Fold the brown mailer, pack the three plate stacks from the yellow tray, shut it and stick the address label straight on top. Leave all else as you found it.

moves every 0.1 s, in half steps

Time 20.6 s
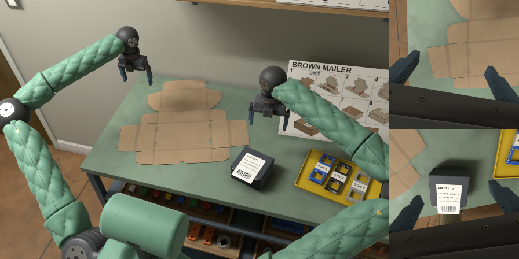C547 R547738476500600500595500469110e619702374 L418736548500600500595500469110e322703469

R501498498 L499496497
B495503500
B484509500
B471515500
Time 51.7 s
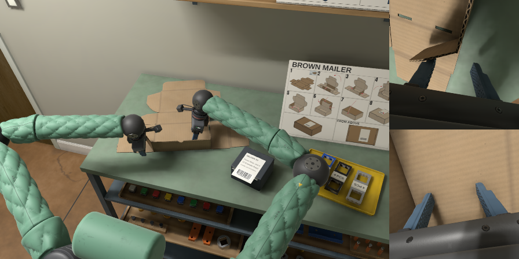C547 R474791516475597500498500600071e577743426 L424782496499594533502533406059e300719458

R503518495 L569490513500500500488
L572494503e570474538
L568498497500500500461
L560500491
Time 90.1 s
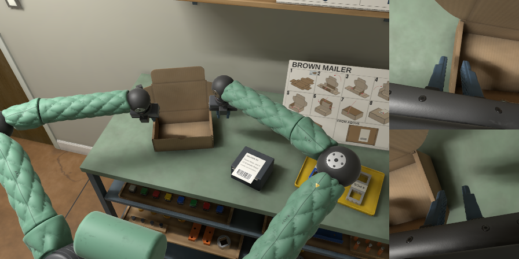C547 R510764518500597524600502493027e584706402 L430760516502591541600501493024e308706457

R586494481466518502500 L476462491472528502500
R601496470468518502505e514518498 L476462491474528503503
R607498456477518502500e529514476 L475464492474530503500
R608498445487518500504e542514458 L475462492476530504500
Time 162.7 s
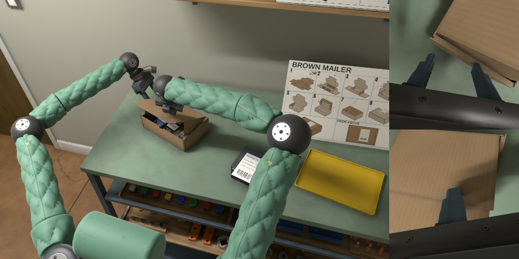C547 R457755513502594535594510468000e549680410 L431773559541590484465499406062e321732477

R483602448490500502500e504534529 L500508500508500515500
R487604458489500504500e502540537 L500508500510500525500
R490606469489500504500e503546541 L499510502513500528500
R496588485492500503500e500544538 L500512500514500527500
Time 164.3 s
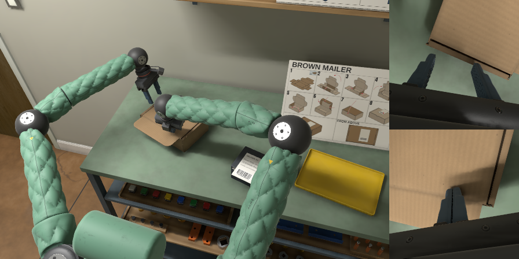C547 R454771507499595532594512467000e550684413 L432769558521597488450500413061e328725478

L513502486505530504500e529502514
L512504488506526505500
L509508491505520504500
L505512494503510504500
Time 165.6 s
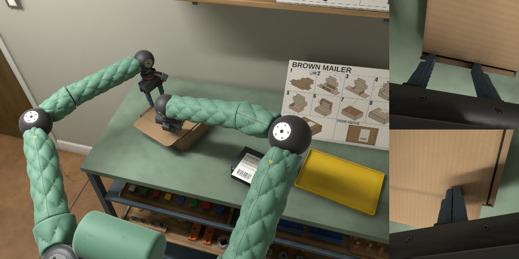C547 R454771507499595532594512467000e550684414 L434772556513599489436500423061e331724479

L496506503500498496500
L495514502
L495522502
L496524503
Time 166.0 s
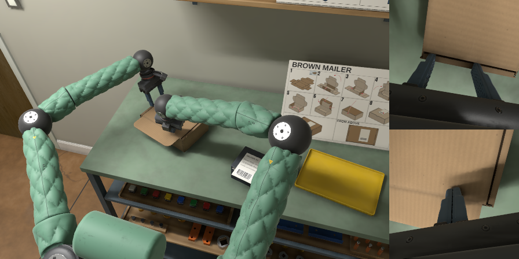C547 R454771507499595532594512467000e550684414 L434772556515598488436501423061e330725479

hold
hold
L497512501
L500500500
L500490500
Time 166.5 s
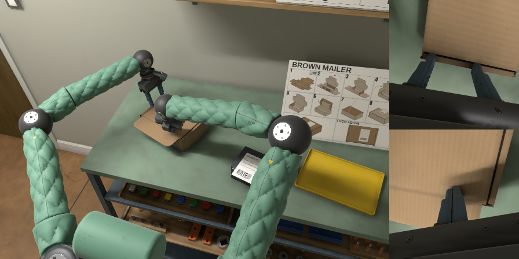C547 R454771507499595532594512467000e550684414 L434772556515598488436500423061e331725479

L500480500
L499482497
L499494497
L499510497e515506510
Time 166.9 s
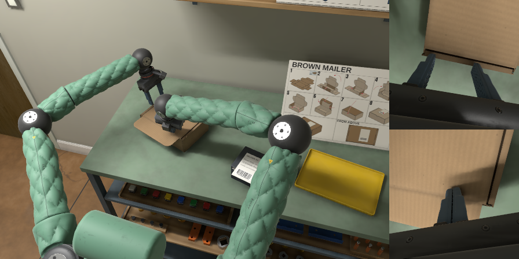C547 R454771507499595531594512467000e550684414 L433770557515598489436501423061e330725479

L501518498
L502518496
L502520496
hold
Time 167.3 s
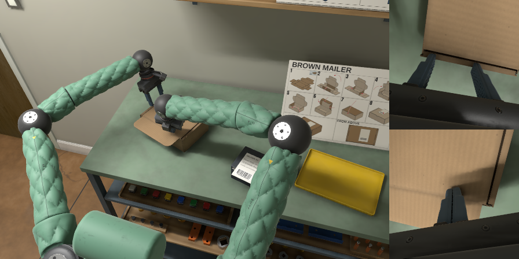C547 R454771507499595532594512467000e550684414 L433772557515598489436501423061e330725479

L502520496
hold
hold
R493488492498504499500
R484474488498510499500
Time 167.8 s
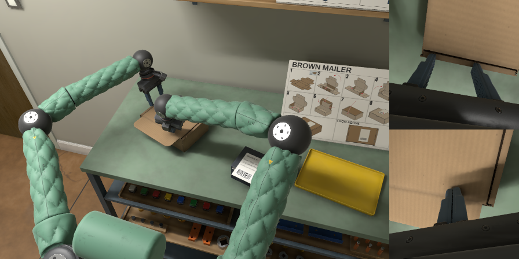C547 R454771507499595532594512467000e549684414 L433772557515598488436500423061e330725479

R462476477500520500500
R448484471500532500500e434472508 L501520498
R439498466498536499500e419470512
R440508467498536499500 L501520498502500501500
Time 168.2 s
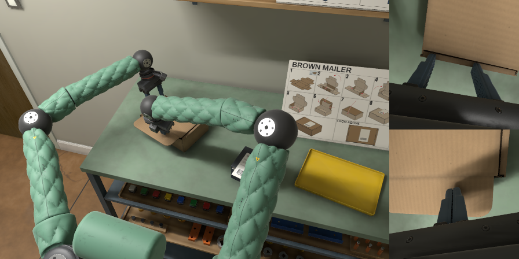C547 R446768503505595531587511451000e537677413 L433772557515598488436500423061e330725479

R457538473497526501500
R478564481496512503500e471524533
R495572491496504505500e489534537
R500564496e493534534
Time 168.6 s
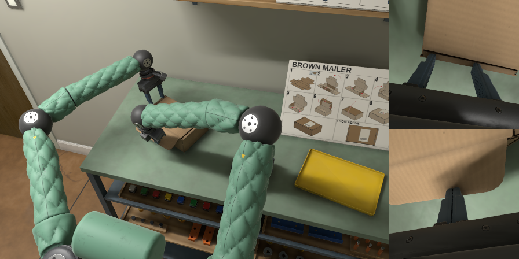C547 R438778498509596527578510438000e530677417 L433772557514598488436500423061e331725479

R502560501e495536533
R505552503e497534530
R505532503e499526521
R504508502499500502500
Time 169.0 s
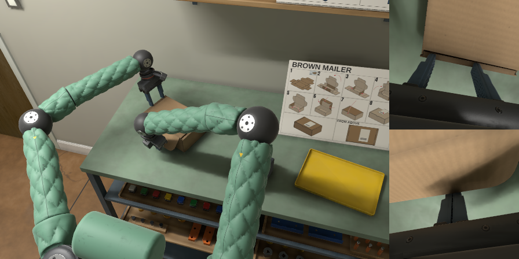C547 R438789499509596527578510438000e529681421 L433772557514598488436500423061e331725479

R504480502495500506500
R505462503489498510500
R510450507486498511500
R514446513485500513500e535526510
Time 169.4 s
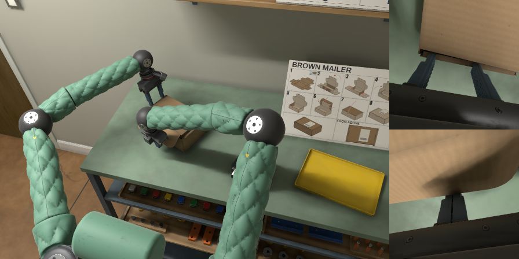C547 R438784499504598521578510438000e535684421 L433772557515598488436500423061e331725479

R515448516488500512500
R517448519489500510500
R518454522
R521460526
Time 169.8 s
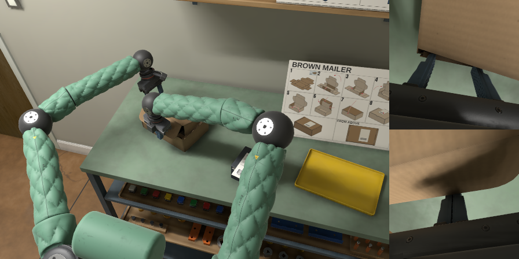C547 R441774502497599512577510437000e540686421 L433772557514598488436500423061e331725479

R525474527505500498500
R526488530509500495500e494502504
R524500525510500494500
R515508516
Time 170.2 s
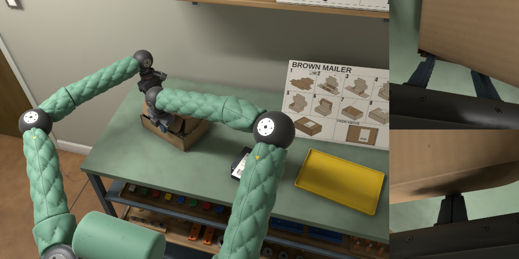C547 R446771508499599516577511437000e540685420 L433772557515598488436500423061e331725479

R509514509504498497500
R505514503
R503510499
hold
